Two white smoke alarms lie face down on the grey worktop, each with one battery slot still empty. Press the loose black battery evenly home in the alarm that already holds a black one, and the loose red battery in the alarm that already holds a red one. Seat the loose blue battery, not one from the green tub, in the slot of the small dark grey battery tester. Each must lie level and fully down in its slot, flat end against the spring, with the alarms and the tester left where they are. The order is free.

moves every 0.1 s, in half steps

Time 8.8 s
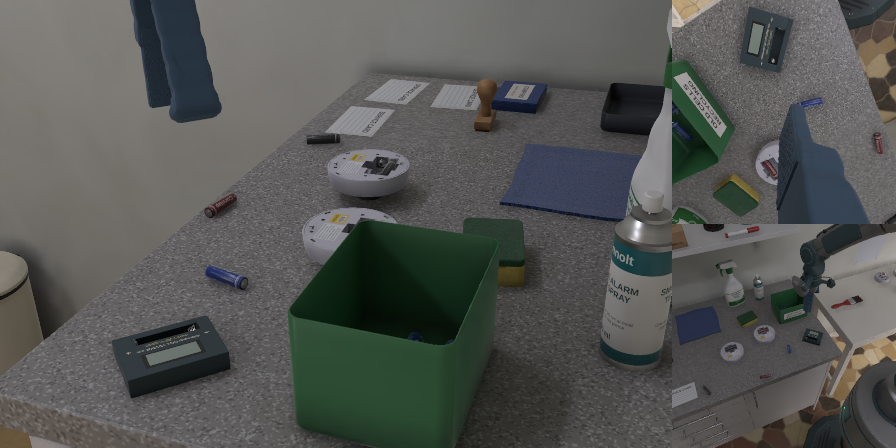C527 R463554415499600500460499591090e388431422

R496498501
R496502501
R497510500e503514500
R499524501e501530501
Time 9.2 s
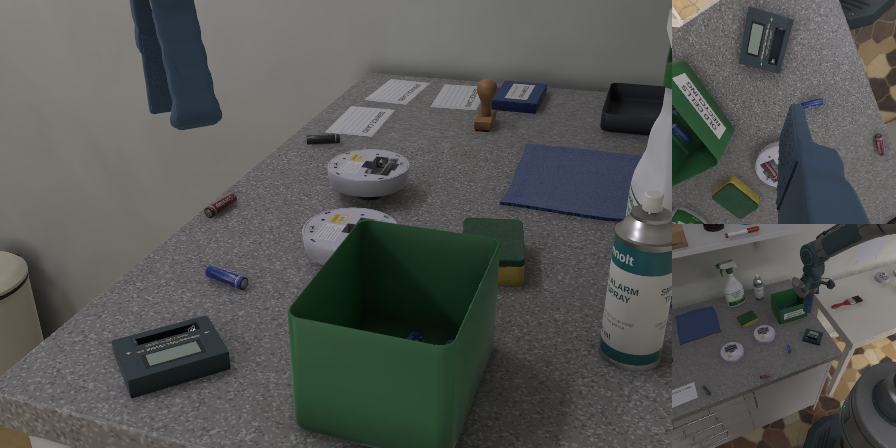C527 R463556415499600500460499591090e388432422

R497536503e501542501
R496544501e506544500
R497548500e507544499
R497546500e506544500
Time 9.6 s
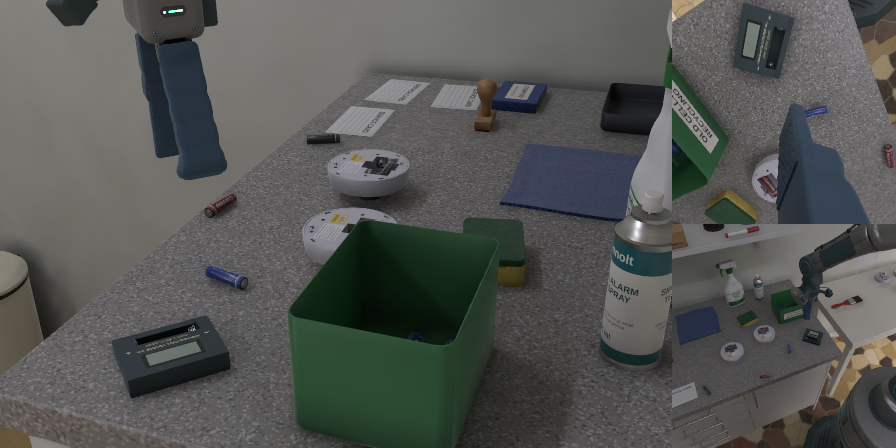C527 R463565415499600500460499591090e389442422

R497540500e503544500
R497536503e501542501
R497536503e501542501
R499540501e503542500
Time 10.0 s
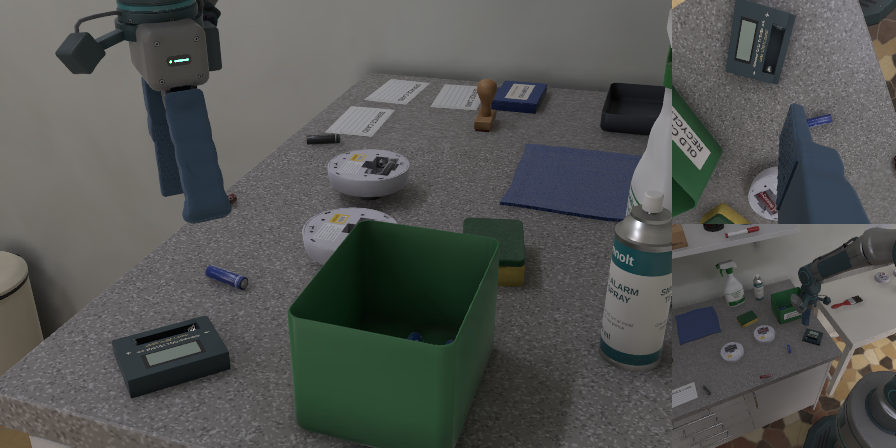C527 R463574415499600500460499591090e389451422

R497540500e503542500
R497538500e503542500
R497536500e501542501
R499538501e503542500
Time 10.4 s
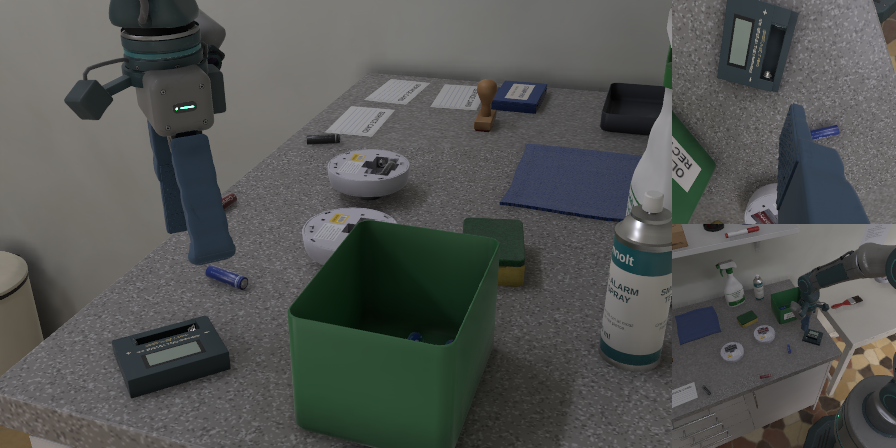C527 R463585415499600500460499591090e389460422

R497538503e501542501
R496530501e496540501
R497516500e494530500
hold
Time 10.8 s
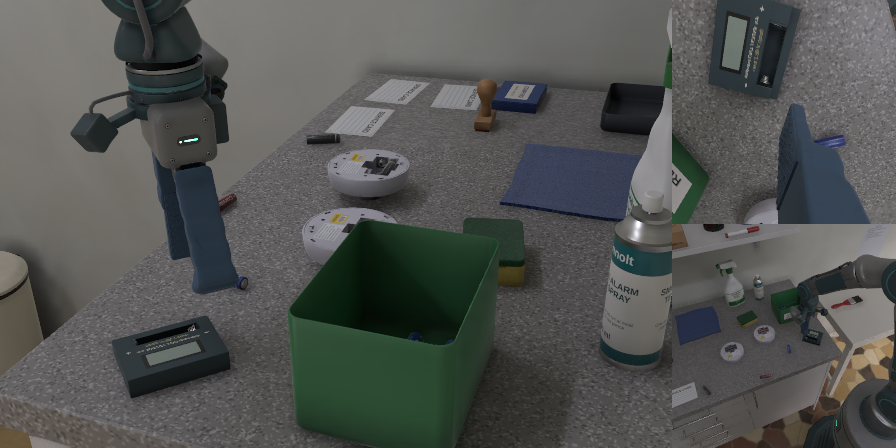C527 R463591415499600500460499591090e388468422

hold
hold
hold
hold
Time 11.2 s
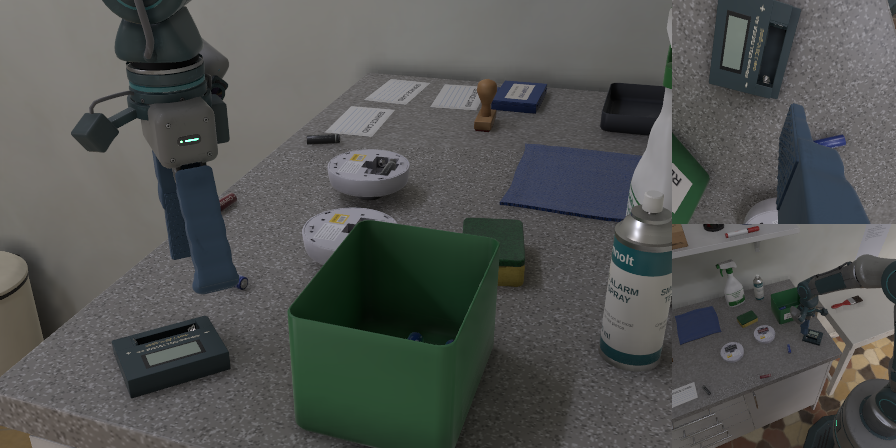C527 R463590415499600500460499591090e388468422

R494500523501494496500
R494500548502488490460
R495500572500482472460
R495500586500478455460
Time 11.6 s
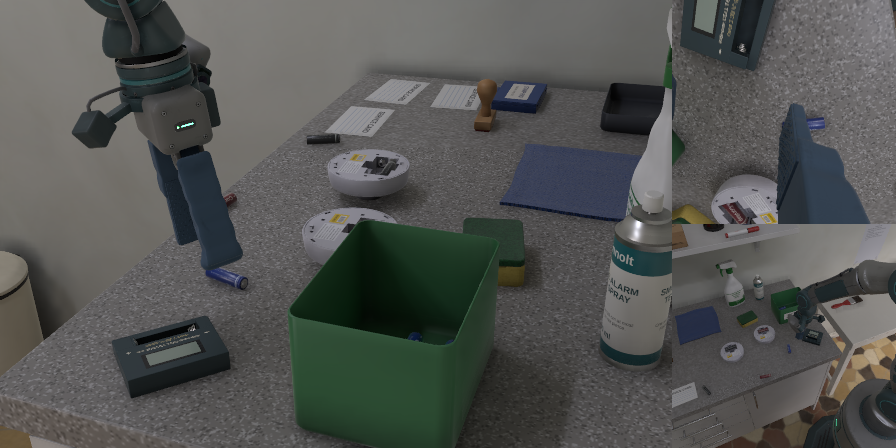C527 R462591427514599501450506587061e383466425

R493500599499474450462
R495504609498472458500
R495508615500470475500
R492508617503468492500
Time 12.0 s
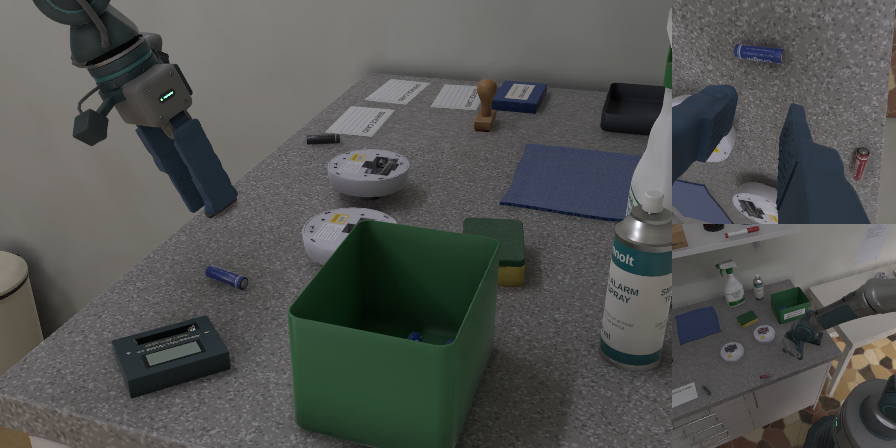C527 R461593450537593506436520574036e374463431

R492510614504468507500
R490514607507470521500
R489516589511474540500
R489514572514478554500
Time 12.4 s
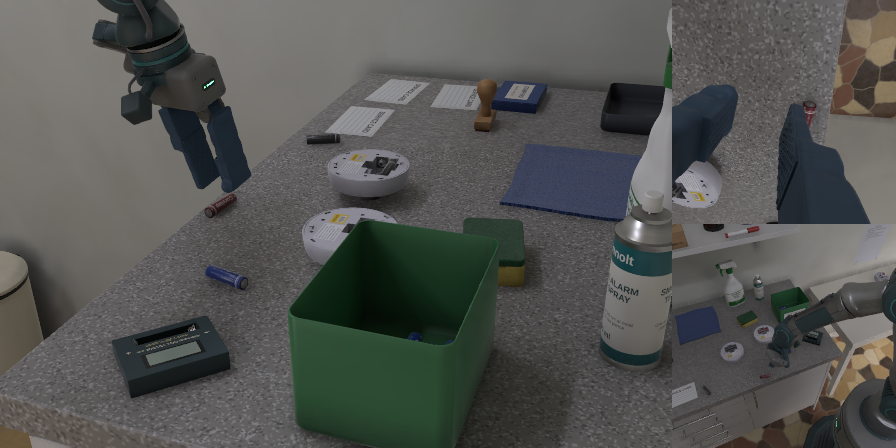C527 R459596471514598516420502560036e382466438

R490512558515480555500
R490512544515482550500
R491514531512488535500
R493514521510492521500
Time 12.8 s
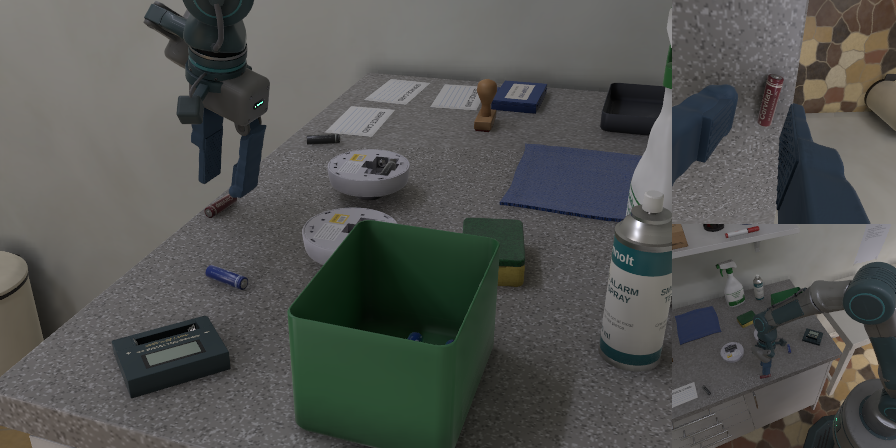C527 R457599480481595524418472550036e399475442

R494506511506496511500
R497500503
hold
hold
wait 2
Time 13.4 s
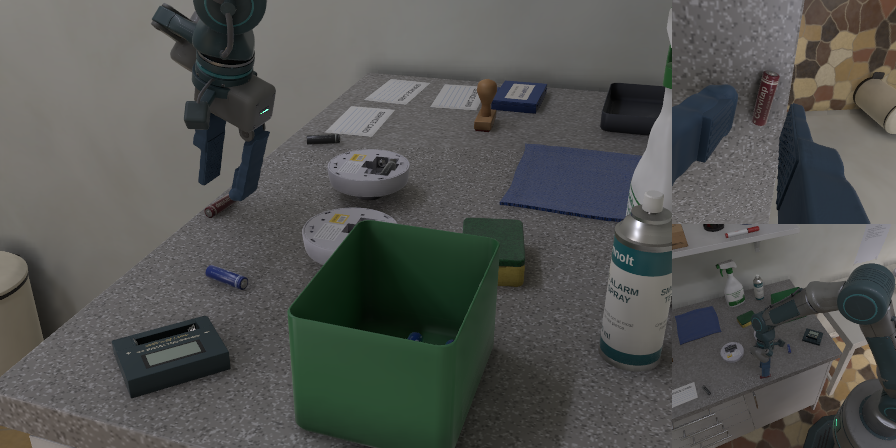C527 R457600481478594525419468549036e402477443

hold
R496496499
hold
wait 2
R499508501500500500490
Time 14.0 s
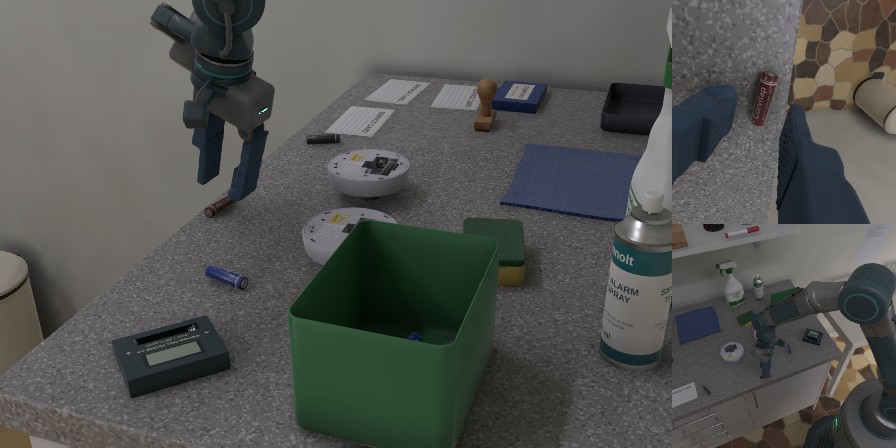C527 R457600481478594525419468549036e402477443

R500520503500502500482
R500526503
R500526503
R497526503
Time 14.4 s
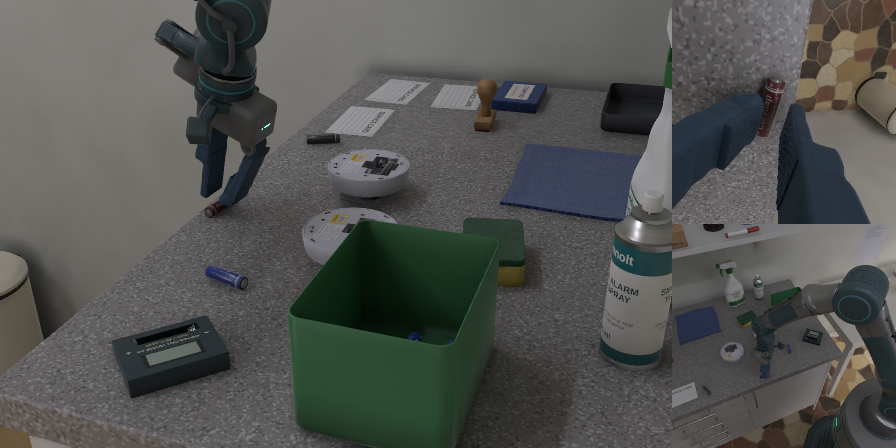C527 R457605481478594525419468549018e405479444

R499522501
R499516501
R499512499
R497506500
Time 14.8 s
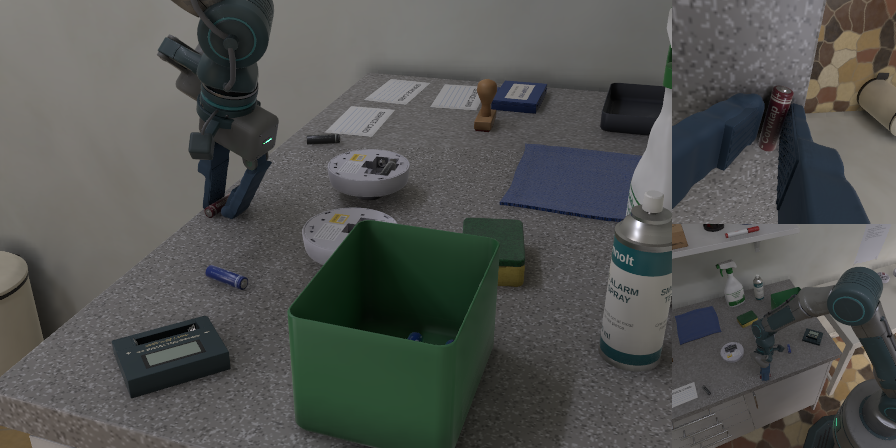C527 R457609481478594525419468549017e407481445

R497506500
R497506500500502500492
hold
hold
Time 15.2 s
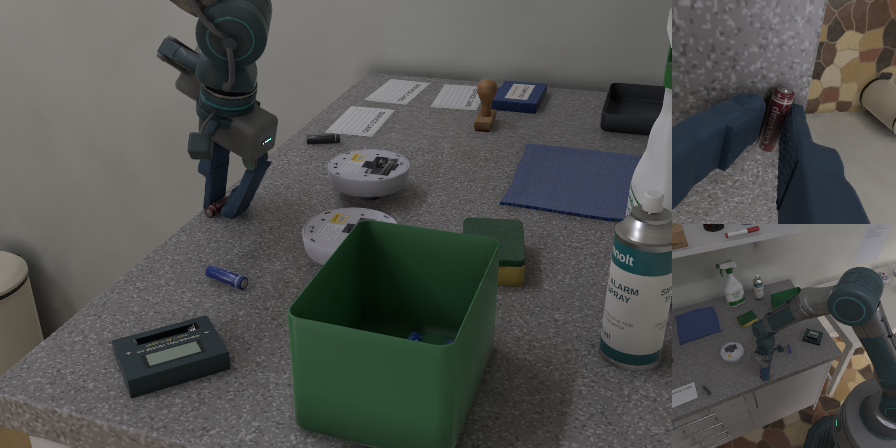C527 R457609481479595525419469550016e407481445

hold
hold
hold
R496506501501500499497
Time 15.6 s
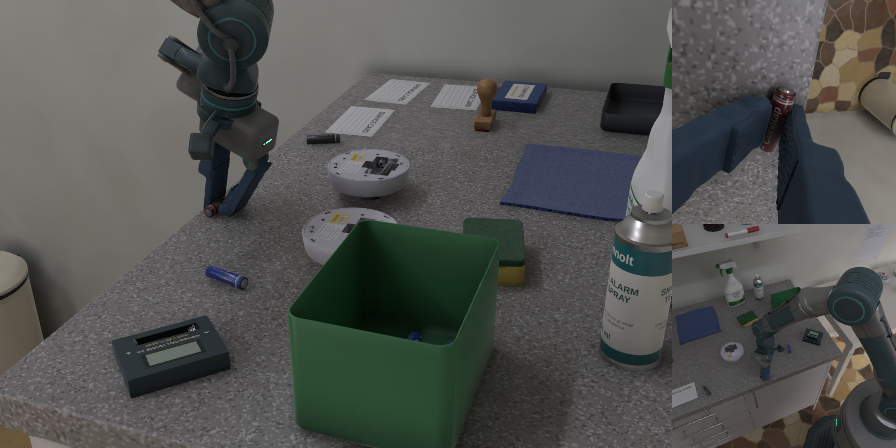C527 R457609481479594525419468550012e408481445

R496506501501500499497
R496506501500500500497
R496506501500500500504
hold
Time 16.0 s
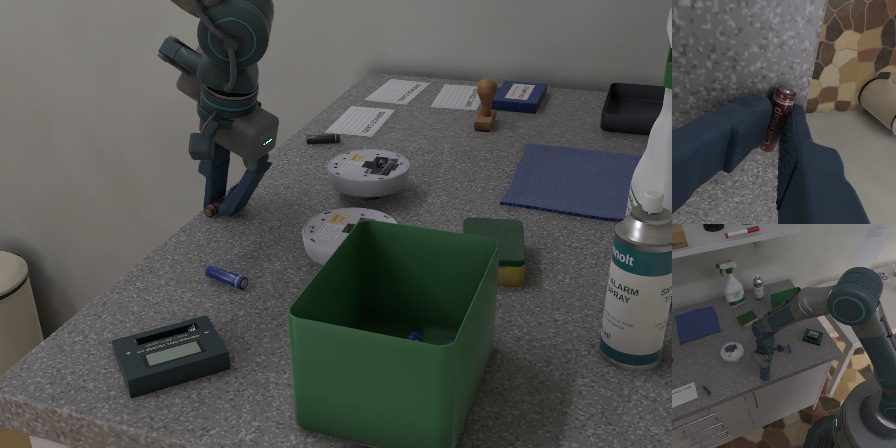C527 R457609481479594525419468550011e408481445

hold
hold
R499484496
R506460492499502493500
R520440480495502472500
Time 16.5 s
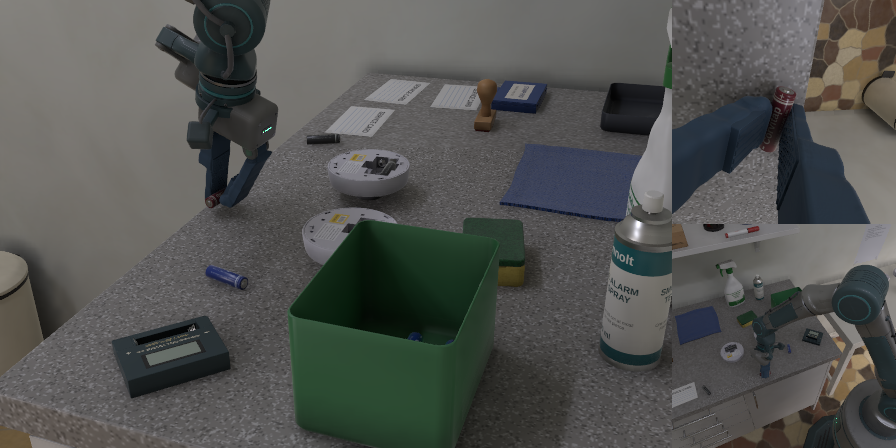C527 R458606481481595525419470551011e405479444

R530436471491502450500
R539446465488504439500
R548458461486502435500
R561464451486500440500
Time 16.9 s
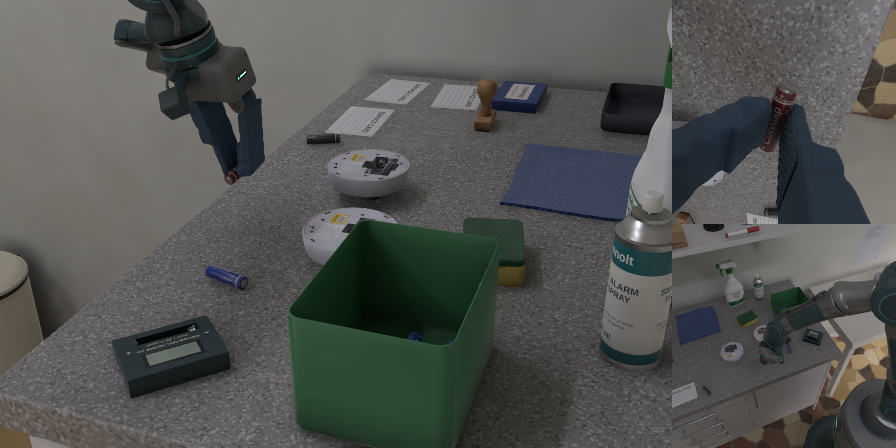C527 R469594472527595517416515552011e387468439

R573464440486498452500
R583472430486496469500
R587480423486492486500
R579490426489490508500
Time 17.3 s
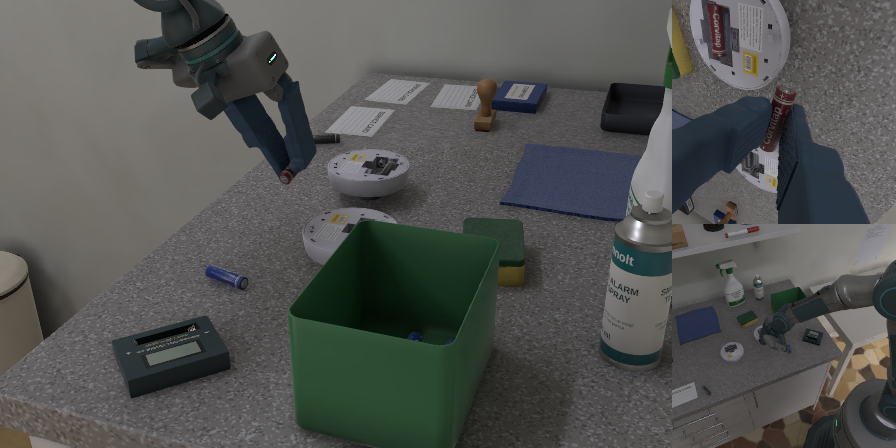C527 R487589457543590510418534546011e387468436

R564498437494488528500
R549504452500488545500
R533506465504488552500
R523506475505488551500
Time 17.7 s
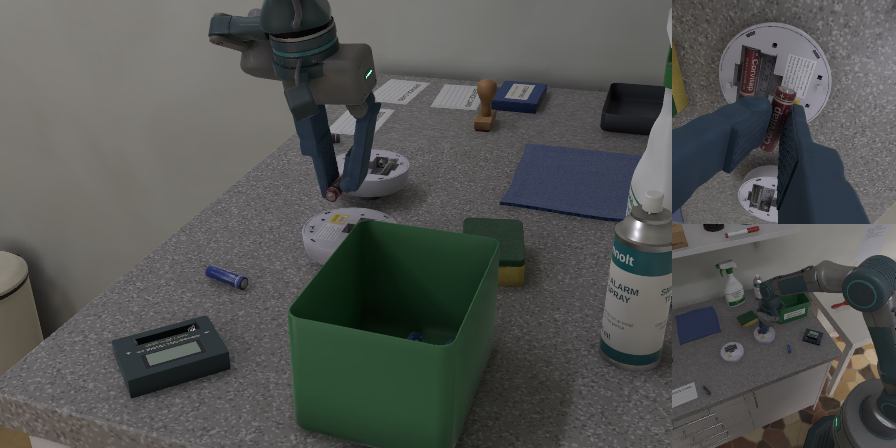C527 R497590448509599514407503537011e406478432

R514508480505490545500
R510512485504492533500
R506514492503494520500
R500506497501496510500
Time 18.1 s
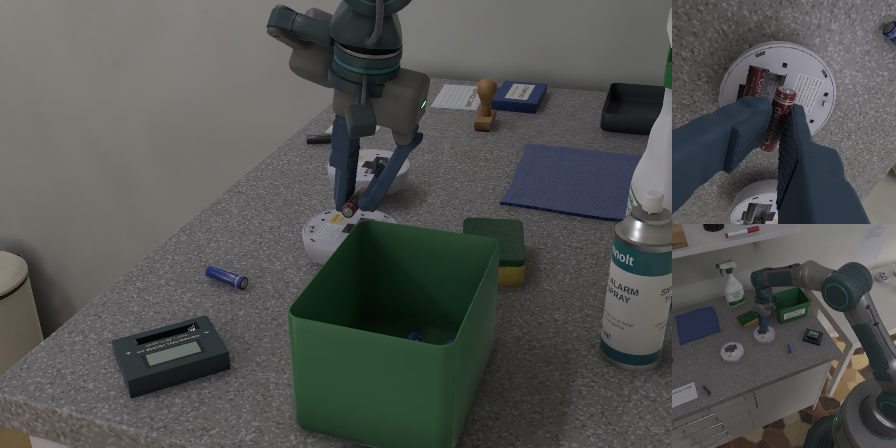C527 R500593445486598516407482532011e421490430

R497500500
hold
hold
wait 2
R497496503
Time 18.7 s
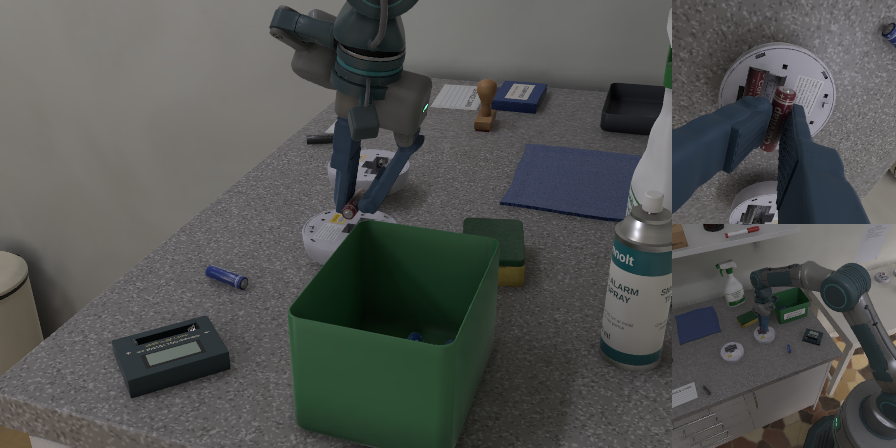C527 R500593445486598516407481532011e422491430

hold
hold
hold
R499504504
R499510507
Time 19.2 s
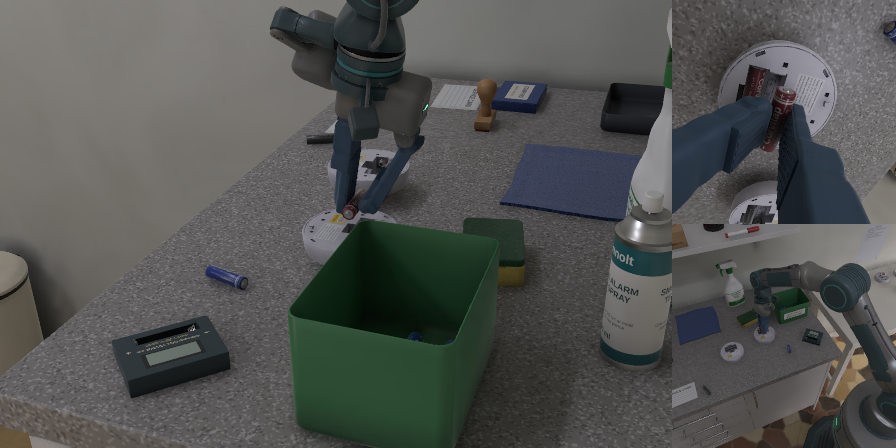C527 R500594446486598516407481532011e422492430

R499514507
R500516506
R499514504
R500512503
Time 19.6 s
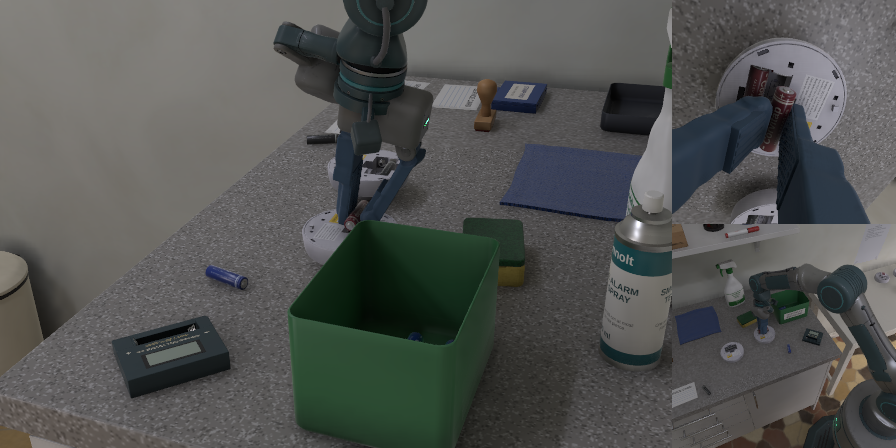C527 R500597447486598516407481532011e423493431

R499510501
R497506500
R496502501
R496500501500500500510
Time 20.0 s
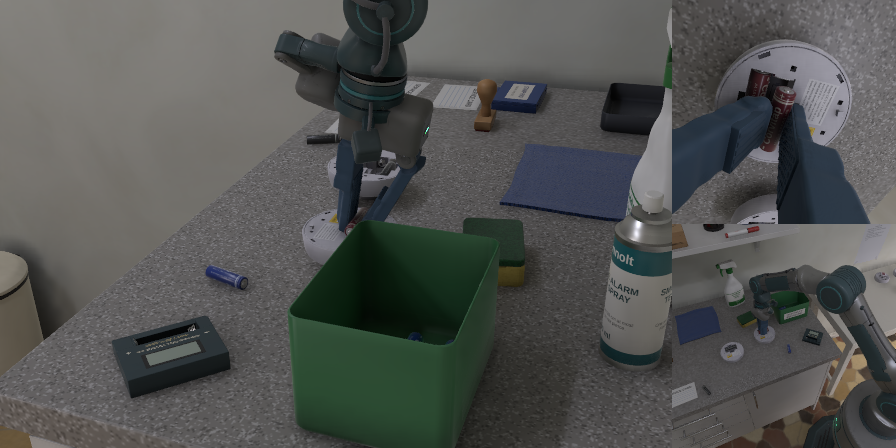C527 R500599447486598516407481532011e424494431

R497498500500500500503
R497496500
R499488501
R499480501499500499500
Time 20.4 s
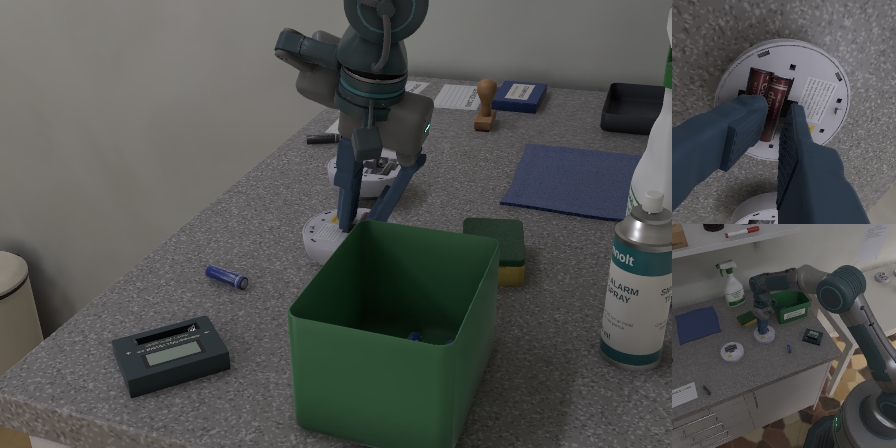C527 R500599447486598516407481532014e424494431

R504478501492500494500
R511482500485500490500
R514488500482500487500
R514494500482500487500
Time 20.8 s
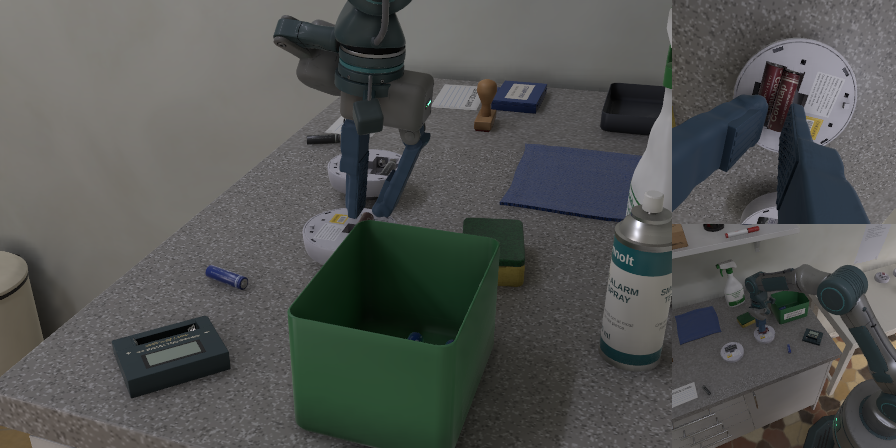C527 R503595446493600505406492533014e422492433

R508496500
R501498501496500499500
R497498500
hold
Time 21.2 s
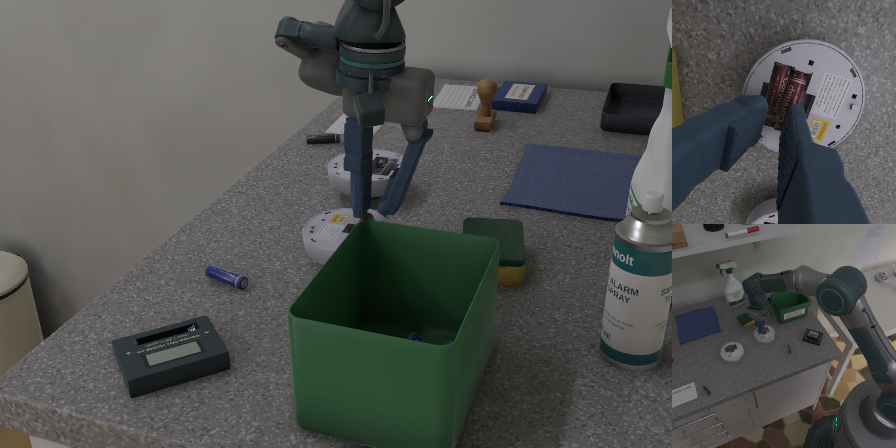C527 R504595446495600502406494534014e421491435

hold
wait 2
R496498499
hold
hold
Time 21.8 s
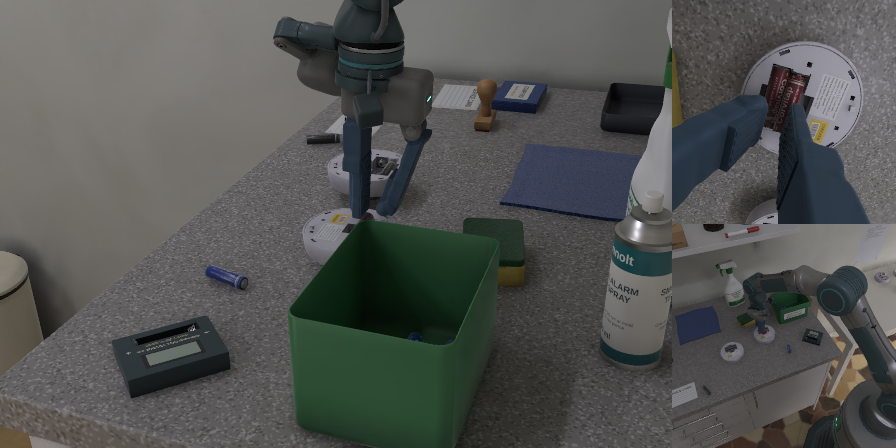C527 R504595446495600502406494534014e421491434

hold
R497500503
R497504503
R499506501
R497508500
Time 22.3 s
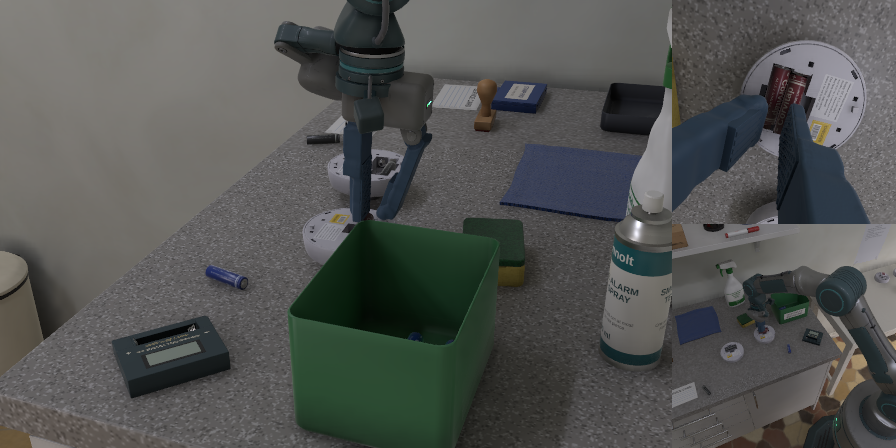C527 R504597446495600502406494534014e422492435

R496508499
R493510499
R493514499
R494516497
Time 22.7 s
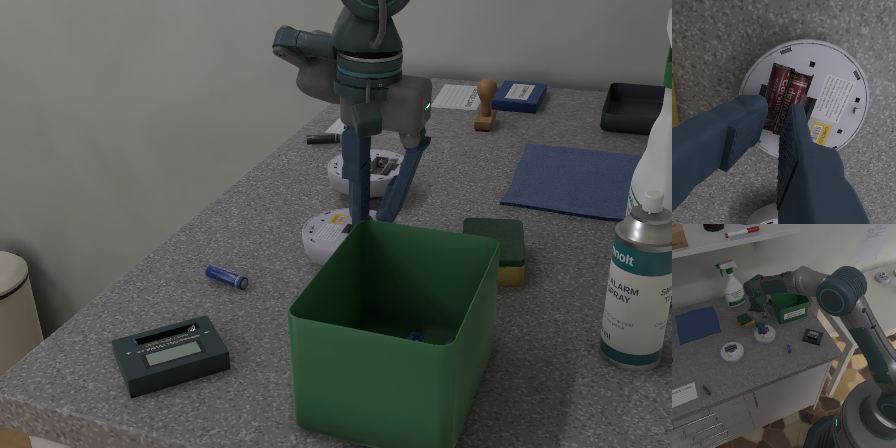C527 R504598446495600502406495534014e422492434

R493518496
R496510499
R496506501
R500506503
hold
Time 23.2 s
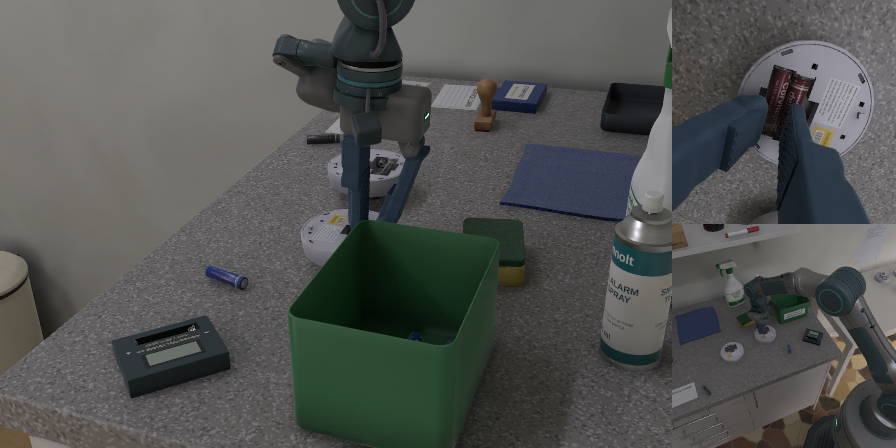C527 R504600446495600502406494534014e423493434

hold
hold
R497486503
R496468504500500497500
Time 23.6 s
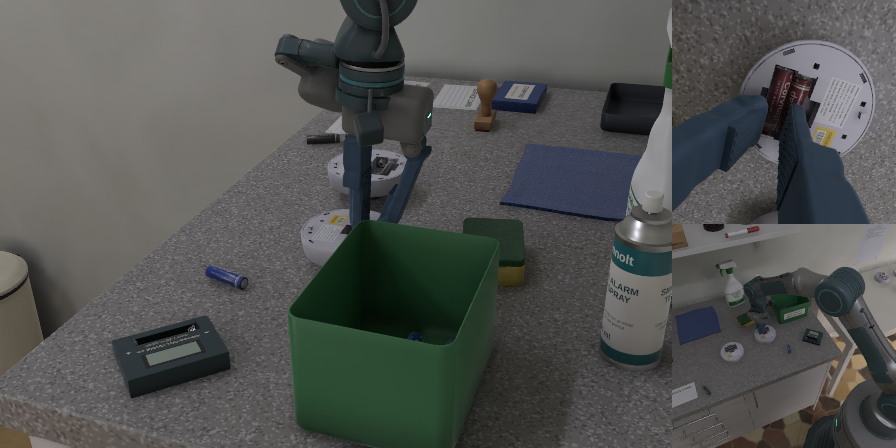C527 R504599446494600502406494534014e423493435

R496460513500504492500
R494466525503508486522
R492478547507516470500
R494484565513524453500
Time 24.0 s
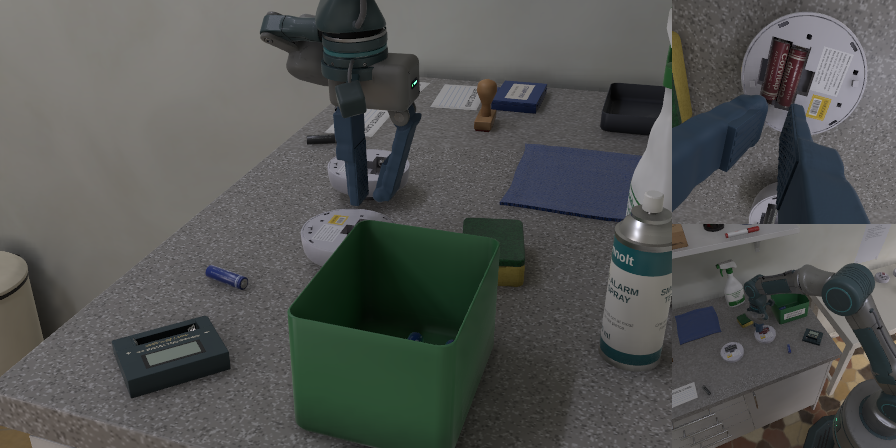C527 R504593450503600504407502538014e415485436

R489486583516530448500
R488488593522532451500
R486492603526530463500
R483494609529530475500
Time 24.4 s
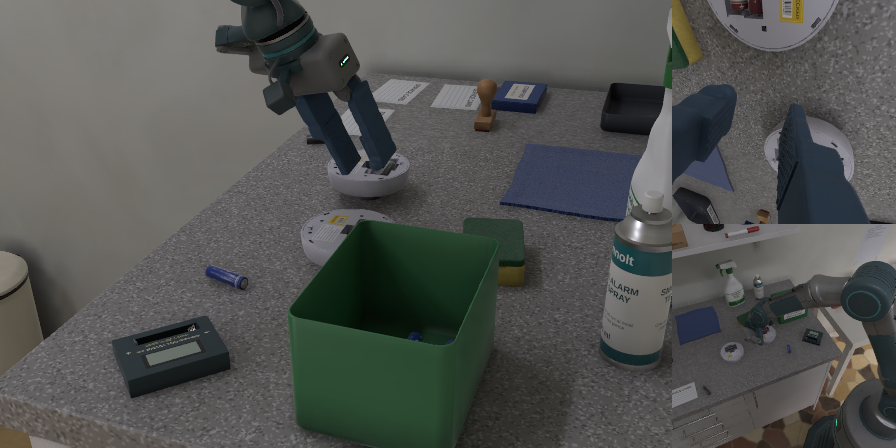C527 R501591471542590513426526562036e401476441

R480498614528530492500
R479500616530530505500
R482502616530530510500
R480504614528530512500
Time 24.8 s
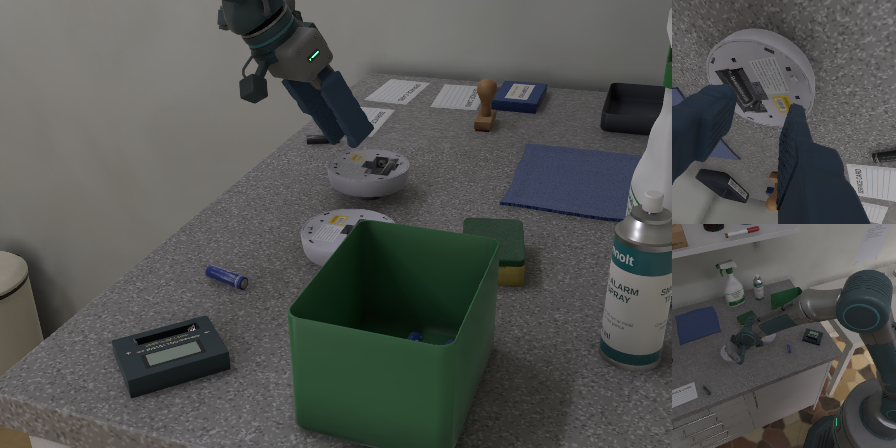C527 R498592493547586519441514580036e400477450

R479508613527532519500
R479508610527532527500
R482512604525532540500
R482514596522530548500
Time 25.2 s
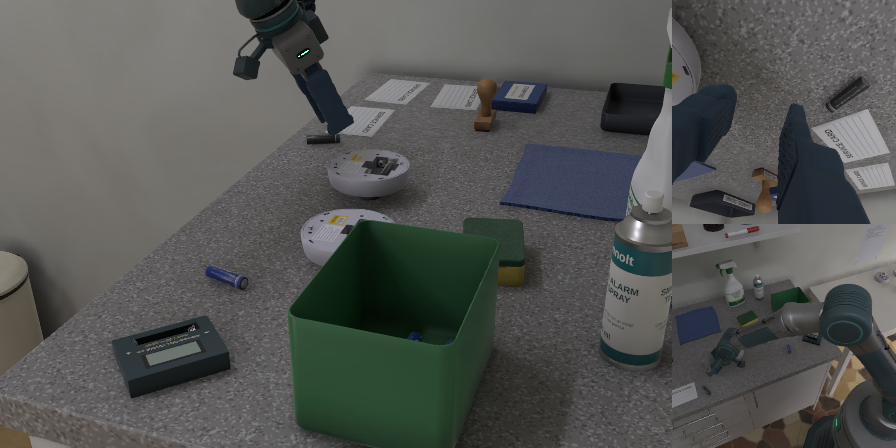C527 R493594520534591526467486593036e404483461

R485518582516526548500
R488518565512522541500
R491516545511518528500
R494512528510514516500
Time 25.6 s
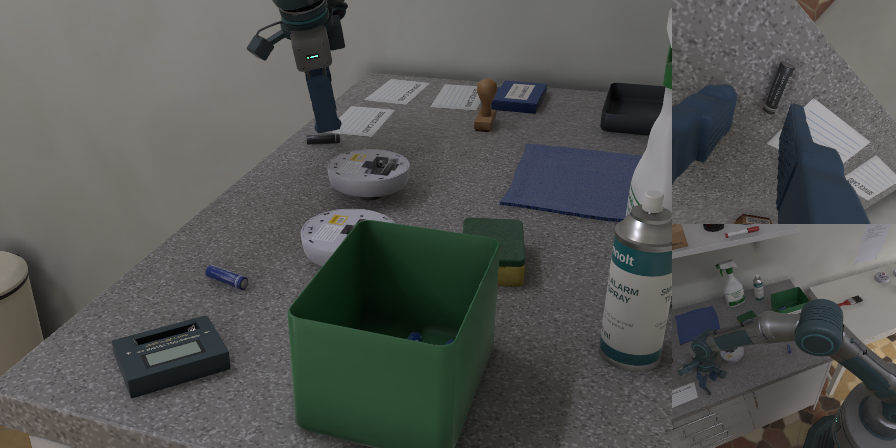C527 R490599535511595530491471595036e412494468

R496506513504508507500
hold
hold
hold
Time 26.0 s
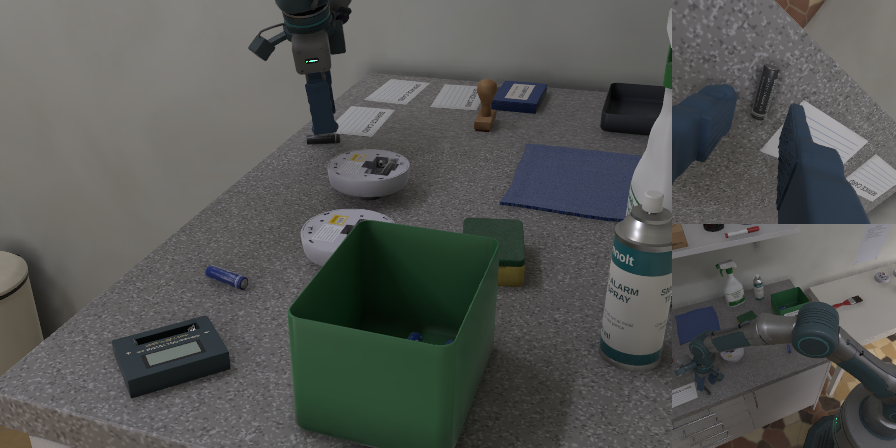C527 R490600537509595531495469595036e413496469

hold
R500498497
R501498496
hold
R499496496
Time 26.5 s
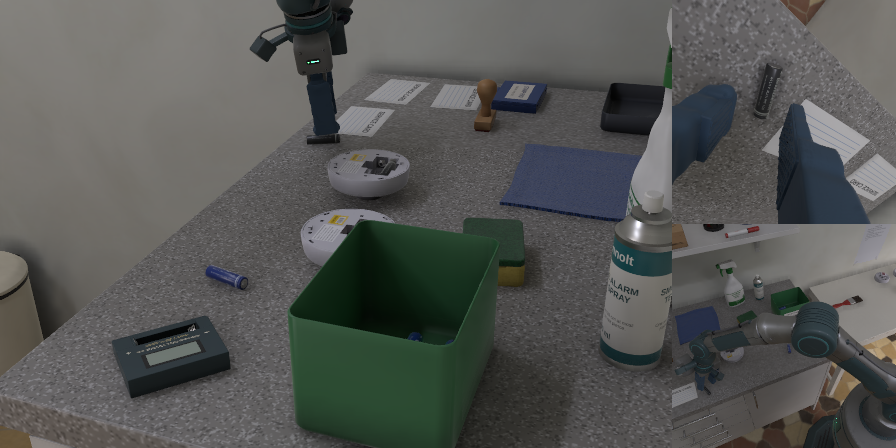C527 R491600537509595531495469595036e414496469

hold
hold
R499508499501500499490
R497520500503500500481
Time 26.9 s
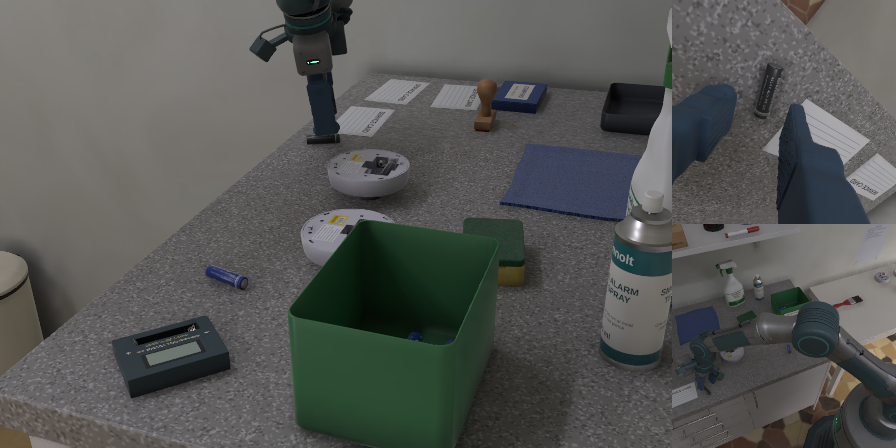C527 R490601537509594532495469595036e414496469

R496526499501498501500
R496524499
R496524499
R497522500
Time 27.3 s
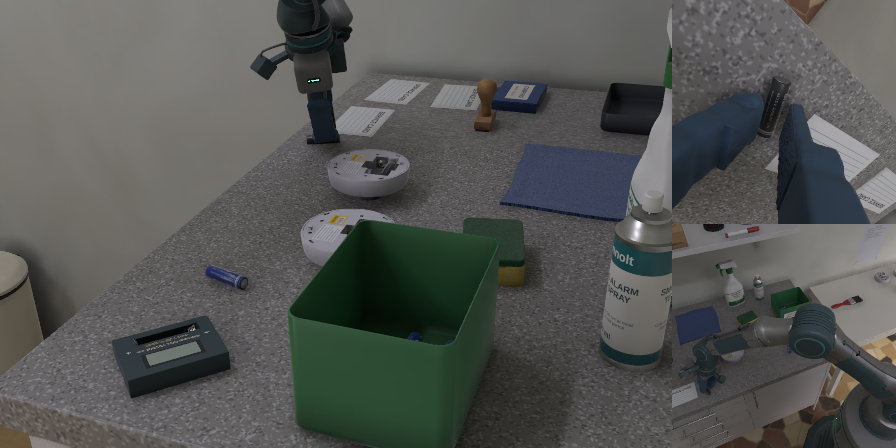C527 R490607537508594532494468595017e415498470

R497518500
R499510499
R497504497
R499504499500500500492
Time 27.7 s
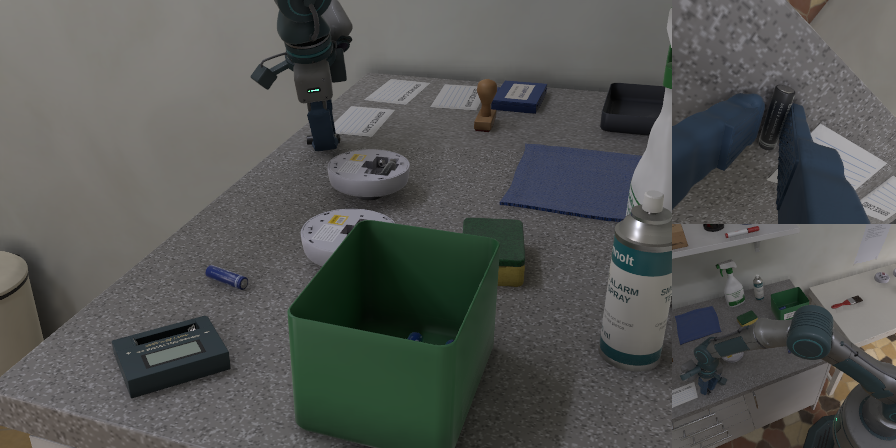C527 R490609537509594532494468595017e416500470

R499504499
hold
hold
hold
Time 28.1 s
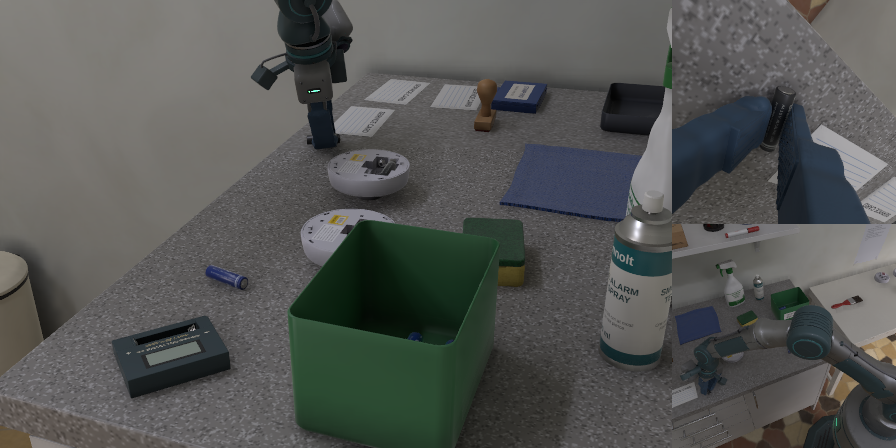C527 R490610537508594532494468595012e416500471

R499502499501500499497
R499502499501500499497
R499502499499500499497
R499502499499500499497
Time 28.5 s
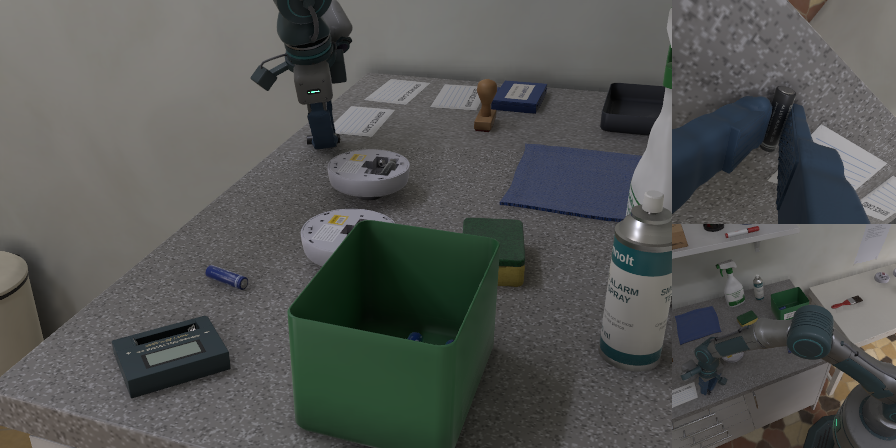C527 R490610537509594532494468595011e416500470

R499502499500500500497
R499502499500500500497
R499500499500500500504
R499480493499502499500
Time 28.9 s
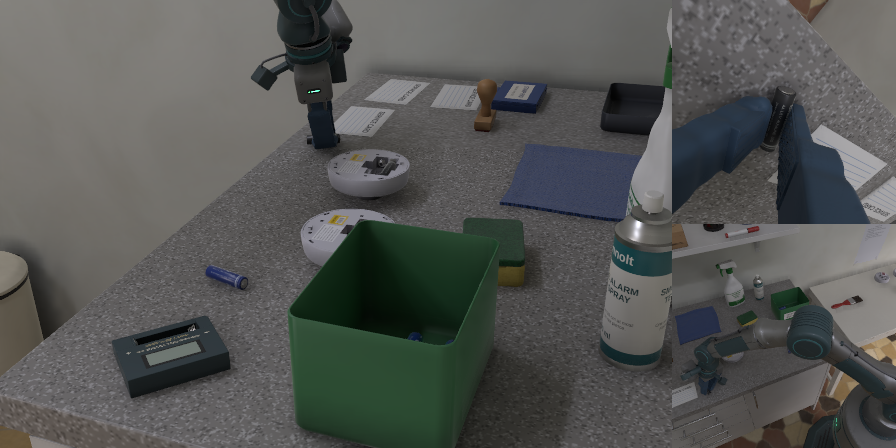C527 R490610537508594532494468595011e416500470

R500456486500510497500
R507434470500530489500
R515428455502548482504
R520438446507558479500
